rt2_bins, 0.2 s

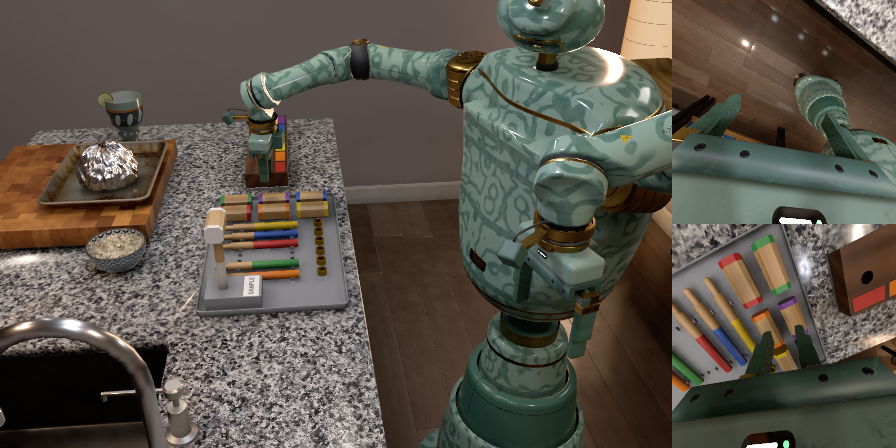R 458 -456 113, -2 -13 -99, -44 -89 13, 30. L 297 402 273, 0 0 -100, 0 -100 0, 110. Base. Camera 776 964 837, -28 -81 -52, -94 34 -2

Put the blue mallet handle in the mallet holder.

0 137 157 116 145 147 138 186 128 128 128 128 128 128 0 128 128 128
